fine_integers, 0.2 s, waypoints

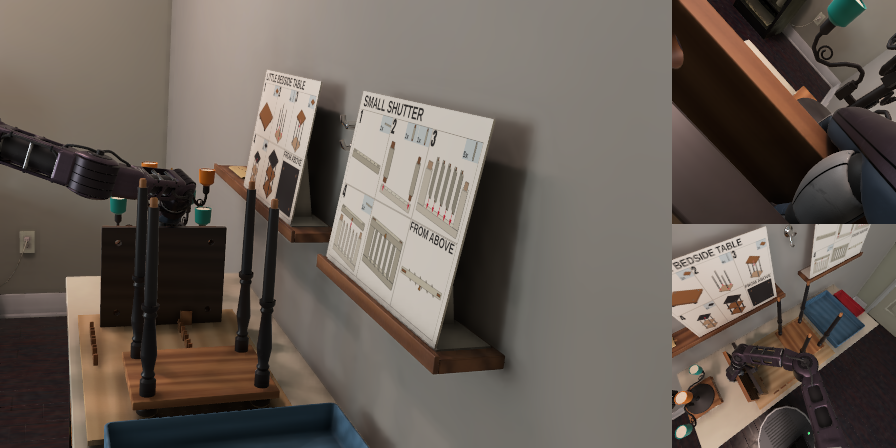R 517 -41 185, 0 -5 -100, -13 99 -5, 18, tips 13 24 105, 18 54 106, 3 56 105, -11 57 102, -24 59 92. Base. Camera 264 -1847 707, 36 91 -23, 93 -35 9
51744,-4108,18455,-2086,31324,-789,1840,1269,2393,10491,1772,5400,10601,341,5585,10542,-1050,5665,10209,-2355,5913,9195,0,0,0

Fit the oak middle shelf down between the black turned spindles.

51747,-4118,18465,-2083,31327,-791,996,1269,2893,10490,1772,5200,10601,341,5085,10542,-1050,5165,10209,-2355,5413,9195,0,-26,-1
